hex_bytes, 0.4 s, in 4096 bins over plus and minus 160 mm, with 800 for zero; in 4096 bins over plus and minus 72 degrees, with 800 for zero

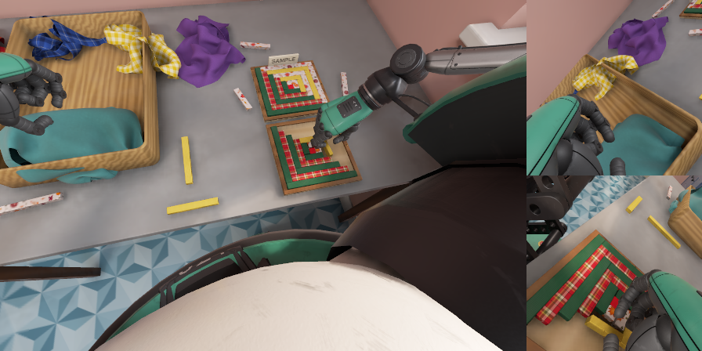R 187 466 287, 2 100 1, -95 2 -32, 10, tips 17 29 107, 18 64 107, 6 44 74, -10 41 66, -22 39 59. L -327 319 235, 1 100 1, -12 1 -99, 9, tips 18 -29 107, 18 -64 108, 7 -43 74, -10 -41 66, -21 -39 60. Base. Head -27 61. Camera 492, 5 92 39, 100 -6 0

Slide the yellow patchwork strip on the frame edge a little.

7FE803890800800800F6E8028447F78047C680F800800800800800800800800800800800800800800800E68800800800800800800800800800800800800800800800800800800800800
